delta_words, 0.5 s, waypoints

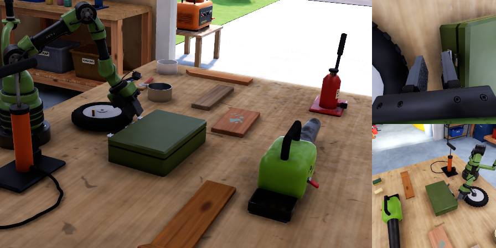R -152 608 1569, 52 85 2, 79 -48 -38, 26. Camera 678, 2 38 92, 100 -4 0

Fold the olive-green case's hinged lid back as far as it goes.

R right 2 up 32 near 18 tipnear 2 cw 1 close 1
